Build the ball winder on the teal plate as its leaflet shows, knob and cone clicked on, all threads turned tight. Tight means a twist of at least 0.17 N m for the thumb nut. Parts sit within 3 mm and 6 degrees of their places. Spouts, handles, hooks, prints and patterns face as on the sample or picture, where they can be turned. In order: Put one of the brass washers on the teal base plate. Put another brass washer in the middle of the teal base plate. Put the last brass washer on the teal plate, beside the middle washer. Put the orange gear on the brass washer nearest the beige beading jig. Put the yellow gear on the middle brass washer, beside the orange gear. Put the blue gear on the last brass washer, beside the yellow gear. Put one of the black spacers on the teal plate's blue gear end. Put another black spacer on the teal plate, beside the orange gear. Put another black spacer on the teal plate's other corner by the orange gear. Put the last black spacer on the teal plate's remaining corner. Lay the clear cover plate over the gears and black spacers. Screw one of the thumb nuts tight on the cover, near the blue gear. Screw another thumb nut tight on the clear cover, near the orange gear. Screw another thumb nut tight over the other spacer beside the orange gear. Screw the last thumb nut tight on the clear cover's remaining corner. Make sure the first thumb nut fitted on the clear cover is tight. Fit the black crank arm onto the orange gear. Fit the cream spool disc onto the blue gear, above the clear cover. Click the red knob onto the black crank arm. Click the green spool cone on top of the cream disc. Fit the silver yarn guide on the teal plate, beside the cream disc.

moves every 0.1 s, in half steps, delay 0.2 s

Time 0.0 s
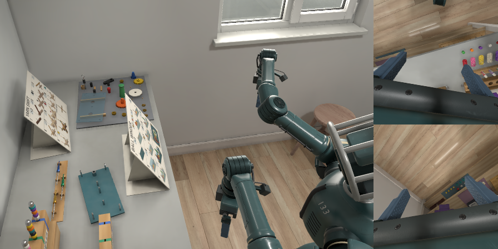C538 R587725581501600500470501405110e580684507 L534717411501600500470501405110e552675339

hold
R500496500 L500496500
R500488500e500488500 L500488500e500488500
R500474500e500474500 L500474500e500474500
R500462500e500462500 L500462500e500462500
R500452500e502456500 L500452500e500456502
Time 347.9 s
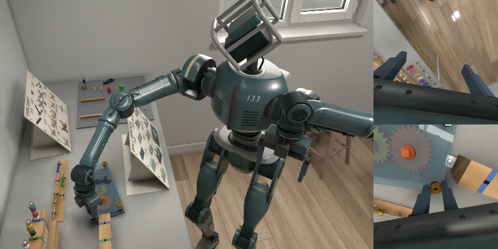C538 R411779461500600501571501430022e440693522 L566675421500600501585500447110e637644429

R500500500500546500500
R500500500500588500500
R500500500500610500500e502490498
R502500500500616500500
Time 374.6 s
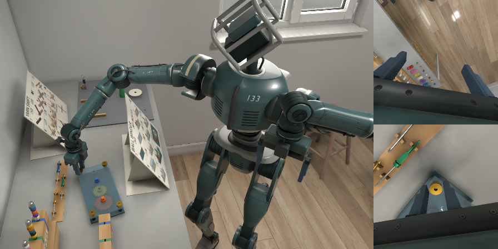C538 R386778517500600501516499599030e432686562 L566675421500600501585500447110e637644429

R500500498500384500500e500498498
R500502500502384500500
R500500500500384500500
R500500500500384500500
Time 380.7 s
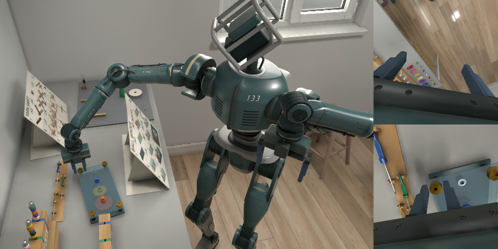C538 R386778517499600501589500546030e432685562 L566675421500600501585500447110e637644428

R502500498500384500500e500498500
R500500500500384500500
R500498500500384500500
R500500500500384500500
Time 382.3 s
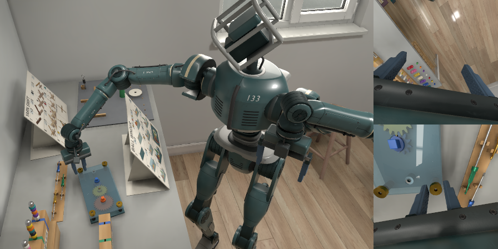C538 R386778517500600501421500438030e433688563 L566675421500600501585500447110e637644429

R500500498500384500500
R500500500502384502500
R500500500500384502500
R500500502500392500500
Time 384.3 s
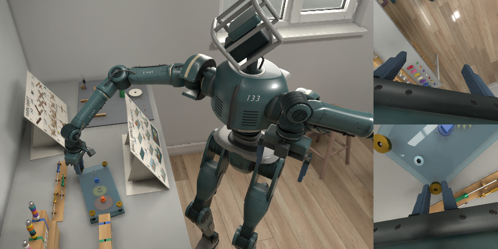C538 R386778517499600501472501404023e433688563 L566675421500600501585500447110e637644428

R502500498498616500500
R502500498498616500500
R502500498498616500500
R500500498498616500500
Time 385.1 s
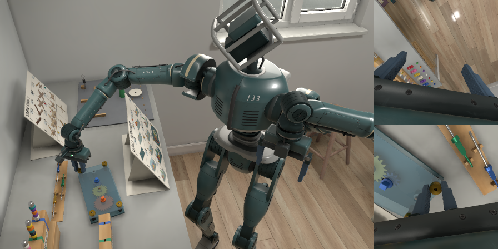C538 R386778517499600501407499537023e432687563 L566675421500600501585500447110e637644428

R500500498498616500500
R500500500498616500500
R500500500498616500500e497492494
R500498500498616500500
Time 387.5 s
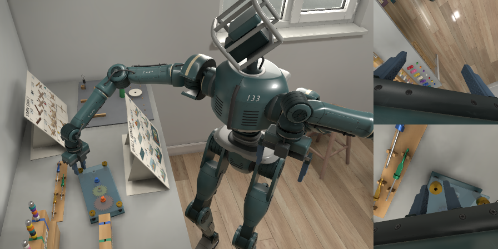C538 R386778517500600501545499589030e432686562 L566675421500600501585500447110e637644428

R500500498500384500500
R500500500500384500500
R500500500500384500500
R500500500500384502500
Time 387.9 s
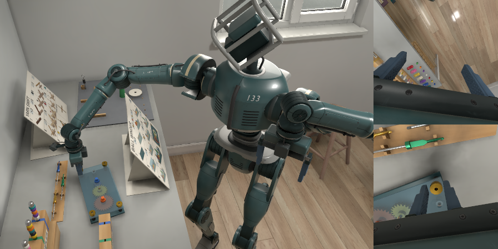C538 R386778517500600501465499594030e432686562 L566675421500600501585500447110e637644429

R500500500500384502500e500496502
R500500500502384500500
R500500498502384500500
R500502500500384500500
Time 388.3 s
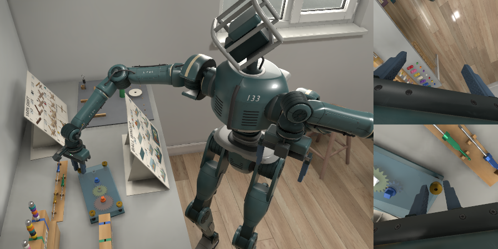C538 R386778517499600501407499537030e433687563 L566675421500600501585500447110e637644429

R500500502500384500500
R500500502500384500500
R502500500502384500500
R500500500502384500500
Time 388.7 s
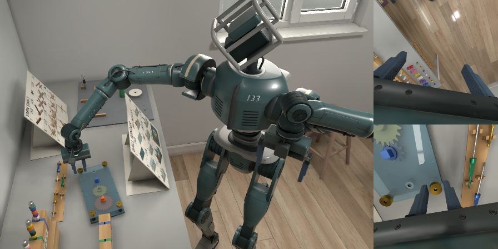C538 R386778517499600501410500456030e433687563 L566675421500600501585500447110e637644429

R500500498500384500500e500498498
R500500500500386500500
R500500500500386500500
R500500500500384500500
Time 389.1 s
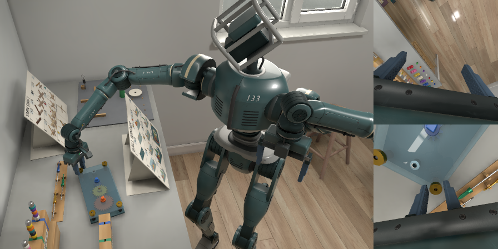C538 R386778517500600501472501404030e433688563 L566675421500600501585500447110e637644429

R500500500500392500500
R500500500500430500500
hold
hold
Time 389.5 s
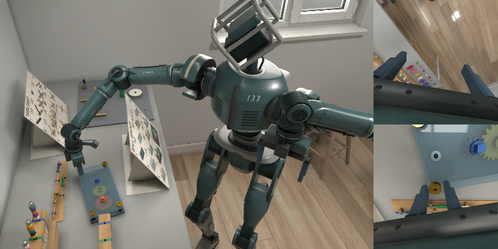C538 R386778517500600501550501413030e433688564 L566675421500600501585500447110e637644429

R500500500500500500470
hold
hold
hold
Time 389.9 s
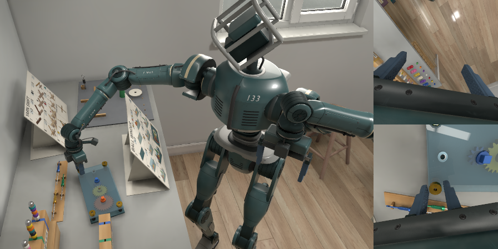C538 R386778517500600501560501420030e433688564 L566675421500600501585500447110e637644429

R500500498500508500500
R500500498500546500500
R500500498500588500500e499492496
R500500498500610500500
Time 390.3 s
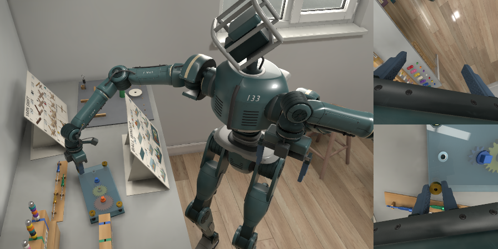C538 R386778517500600501559501419023e433688564 L566675421500600501585500447110e637644429

R500500498500614500500
R500500498500616500500
R500500500500616500500
R500500500498616500500
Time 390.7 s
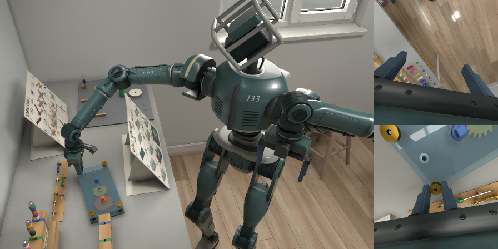C538 R386778517500600501492501400023e433688563 L566675421500600501585500447110e637644429

R500500500498616500500
R500500498498616500500e500494498
R500500498498616500500
R500498500498616500500
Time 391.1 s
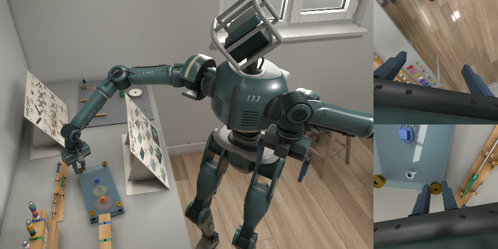C538 R386778517500600501421500438023e433688563 L566675421500600501585500447110e637644429

R500498500498616500500
R500498500500616500500
R500498500500616500500e499492496
R500498500500616500500
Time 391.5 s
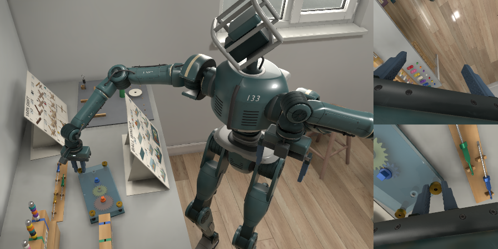C538 R386778517500600501401499517023e433687563 L566675421500600501585500447110e637644428

R502498500500616500500
R502498500498616500500
R502498500498616500500
R502498500498616500500
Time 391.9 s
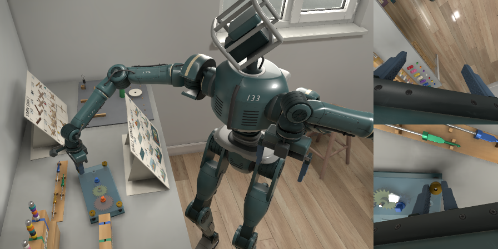C538 R386778517499600501446499584023e432686562 L566675421500600501585500447110e637644428

R502498500500616500500e499492496
R502498500498616498500
R502498500498616498500
R502498500498616500500
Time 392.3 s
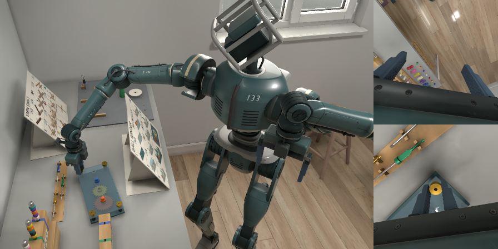C538 R386778517499600501526499597023e432686562 L566675421500600501585500447110e637644428

R502498500500616500500
R500498500500616500500
R500498500500608500510e499492494
R500498500498570500507
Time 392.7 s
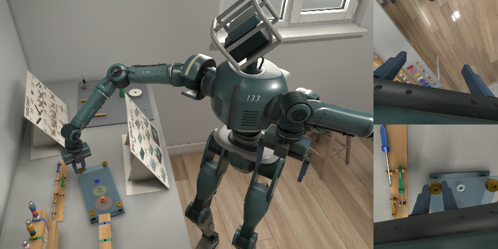C538 R386778517499600501589500546023e432685562 L566675421500600501585500447110e637644428

R500498500498528500500
hold
hold
hold
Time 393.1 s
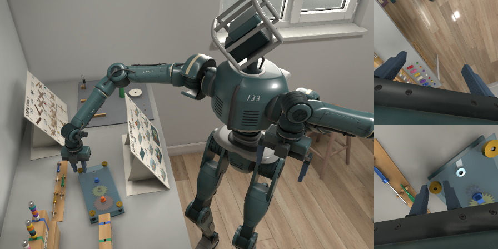C538 R386778517499600501600501496030e432684561 L566675421500600501585500447110e637644428

R500500500502454500500
R500500500502408500500
R500500500500386500500
R500500500500384500500
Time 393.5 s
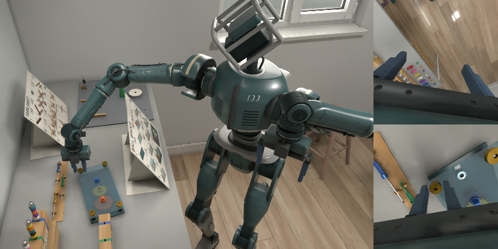C538 R386778517499600501599500517030e432684561 L566675421500600501585500447110e637644428

R500500500500384500500
R500502500502384500500
R500500500500384500500e500498500
R500500498500384500500
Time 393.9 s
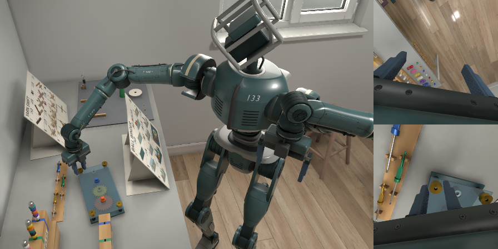C538 R386778517500600501554499584030e432686562 L566675421500600501585500447110e637644428

R500498500500384502500
R500500500500384502500
R500500500500386500500
R500500500500384500500
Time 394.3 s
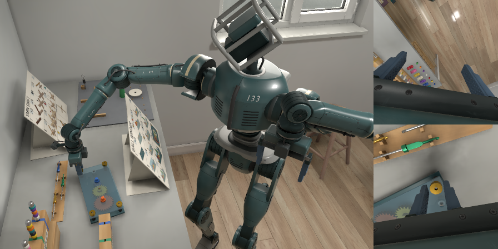C538 R386778517499600501474499597030e432686562 L566675421500600501585500447110e637644429

R500500500502384500500
R500500500502384500500e499498496
R500500500500384500500
R500500500500384500500
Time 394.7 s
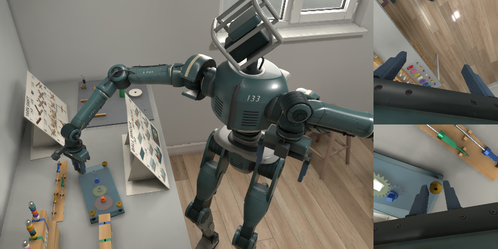C538 R386778517499600501411499546030e433687563 L566675421500600501585500447110e637644429

R500502500500384500500
R500500500500384500500
R500500500500384500500
R500500500502384500500
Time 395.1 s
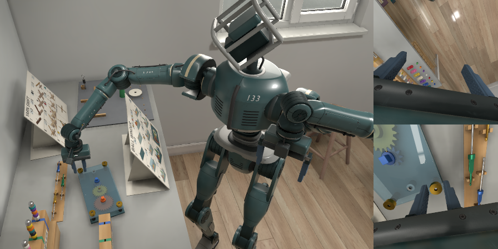C538 R386778517499600501406500466030e433687563 L566675421500600501585500447110e637644429

R500500500502384500500e499500496
R500500500500384500500
R500500500500386500500
R500500500500386500500
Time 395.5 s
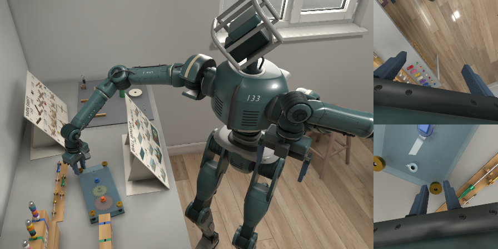C538 R386778517500600501462501407030e433688563 L566675421500600501585500447110e637644429

R500500500500384500500
R500500500500392500500
R500500500500430502500e498498498
R500500500500472502500
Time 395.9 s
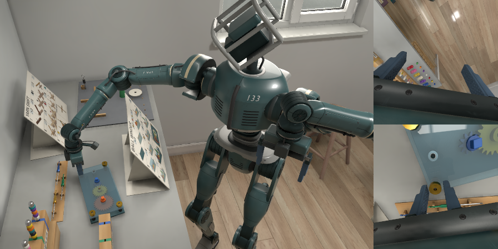C538 R386778517500600501542501409030e433688564 L566675421500600501585500447110e637644429

hold
R500500500500500500470
hold
hold
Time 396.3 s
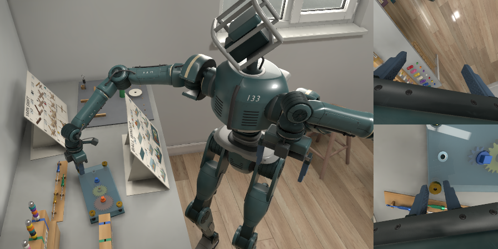C538 R386778517499600501561501420030e433688564 L566675421500600501585500447110e637644429

hold
R502500500500508498500
R502500500500546498500
R502500500500588500500
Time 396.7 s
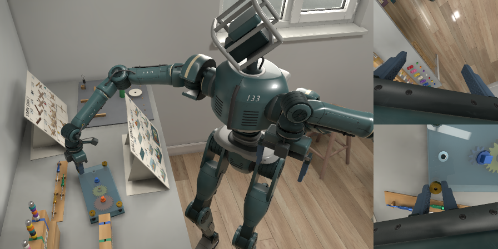C538 R386778517499600501560501420023e433688564 L566675421500600501585500447110e637644429

R502500500500612500500
R502500500498616500500
R502500498498616498500e499492496
R502500498498616498500
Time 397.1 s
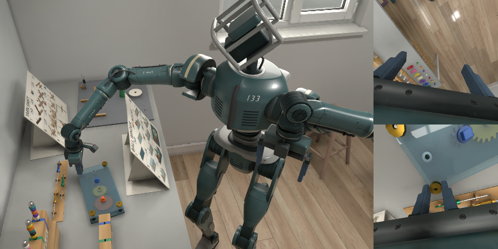C538 R386778517499600501502501400023e433688564 L566675421500600501585500447110e637644429

R502500498498616498500
R502500498498616500500
R502500500498616500500
R500500500498614500500
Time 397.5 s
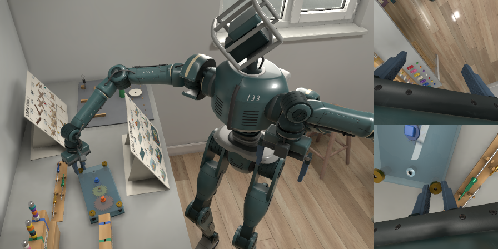C538 R386778517500600501428501431023e433687563 L566675421500600501585500447110e637644428

R500500498498614500500
R500500498500616500500e499494494
R500500498500616500500
R500500500498616500500
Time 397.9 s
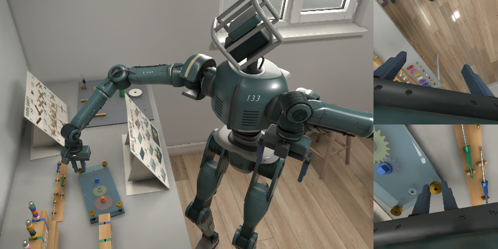C538 R386778517499600501400499506023e433687563 L566675421500600501585500447110e637644428

R500500500498616500500
R500500500498616500500
R500500500500616500500
R500500498500616500500e499492492
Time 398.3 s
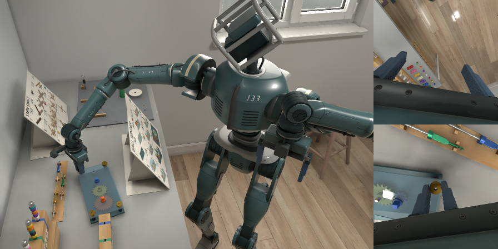C538 R386778517499600501437499578023e432686563 L566675421500600501585500447110e637644429

R500500500500616500500
R500498500498616500500
R500498500498616500500
R500498500498616500500
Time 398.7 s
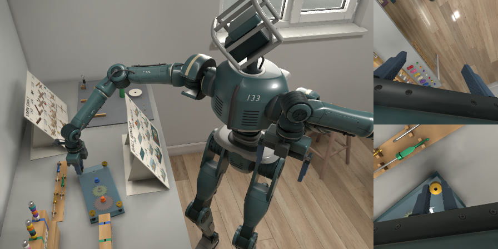C538 R386778517499600501515499599023e432685562 L566675421500600501585500447110e637644428

R500498500498616500500
R500498500498616500500
R500498500498616500500e497492494
R500498500498610500510
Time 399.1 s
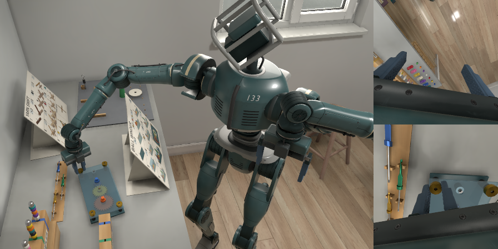C538 R386778517499600501583500555023e432685562 L566675421500600501585500447110e637644428

R500498500500570500507
R500500500500528500500
R500502500
hold
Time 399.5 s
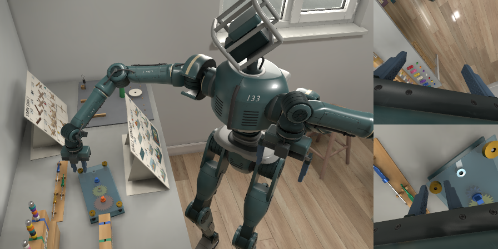C538 R386778517499600501600501497030e432684561 L566675421500600501585500447110e637644429

hold
hold
R500500500500454500500
R500500500500408500500
R500500500502386500500
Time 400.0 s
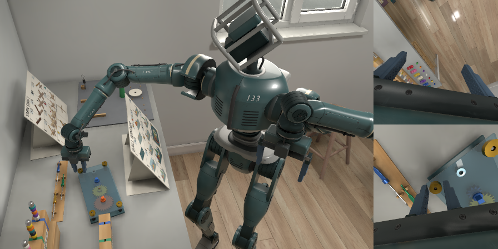C538 R386778517499600501600501496030e432684561 L566675421500600501585500447110e637644429

R500500500502384500500
R500500500500384500500
R500500502500384500500
R500500500500384500500
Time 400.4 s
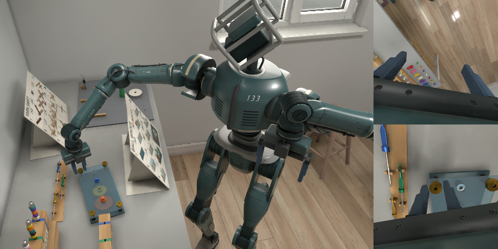C538 R386778517499600501577500563030e432685562 L566675421500600501585500447110e637644429

R500500498500384500500e500500498
R500500500500384500500
R500500500500384500500
R500500500500384502500
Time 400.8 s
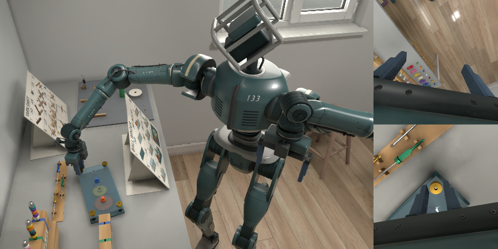C538 R386778517500600501505499600030e432686562 L566675421500600501585500447110e637644429

R500500500500384502500
R500500498502384500500
R500500500502384500500e499498496
R500500500500384500500
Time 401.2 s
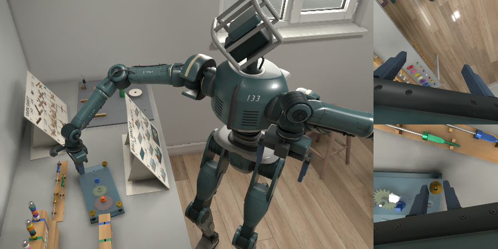C538 R386778517499600501430499571030e433687563 L566675421500600501585500447110e637644428

R500500500500384500500
R500500500500384500500
R500500500500384500500
R500500500502384500500
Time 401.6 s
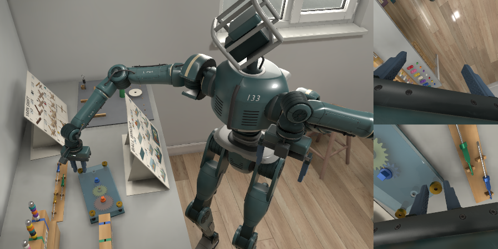C538 R386778517499600501400499496030e433687563 L566675421500600501585500447110e637644428

R500500500502384500500
R500500500500386500500e500496500
R500500500500386500500
R500500500500384500500
